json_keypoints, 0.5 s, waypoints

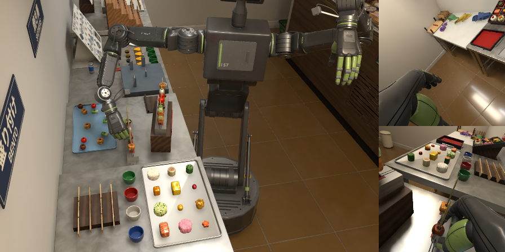R 318 -458 69, -11 39 -91, 96 26 0, 10, tips 16 27 124, 16 61 126, 6 44 68, -10 41 61, -21 40 55. L 483 289 553, 0 0 -100, -100 0 0, 96, tips 15 12 123, 21 -106 124, 4 -106 125, -13 -107 122, -28 -104 102. Base. Camera 1566 -160 1161, -78 -2 -63, -5 100 3
{"right": {"points": [331.5, -505.5, 178.4, 303.7, -462.4, 68.8, 333.0, -454.3, 68.8], "thumb": [15.8, 27.2, 124.4], "index": [15.8, 61.3, 126.0], "middle": [6.1, 43.9, 67.9], "ring": [-9.9, 41.3, 60.9], "little": [-21.4, 40.2, 55.0]}, "left": {"points": [482.8, 289.1, 673.0, 424.5, 289.0, 553.1, 540.5, 289.1, 552.9], "thumb": [15.1, 12.0, 123.1], "index": [21.1, -105.7, 124.2], "middle": [4.0, -106.2, 125.3], "ring": [-12.5, -106.9, 121.5], "little": [-28.1, -104.4, 102.2]}, "base": [0.0, 0.0, 0.000]}

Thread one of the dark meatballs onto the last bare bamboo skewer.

{"right": {"points": [333.3, -511.8, 181.9, 300.8, -469.9, 72.4, 339.4, -459.3, 72.4], "thumb": [15.8, 19.3, 124.4], "index": [15.7, 70.8, 126.0], "middle": [6.1, 43.8, 68.7], "ring": [-10.0, 41.5, 60.8], "little": [-21.0, 40.2, 54.9]}, "left": {"points": [483.0, 289.1, 672.9, 424.6, 289.1, 553.0, 540.6, 289.1, 552.7]}, "base": [0.1, -0.1, 0.000]}
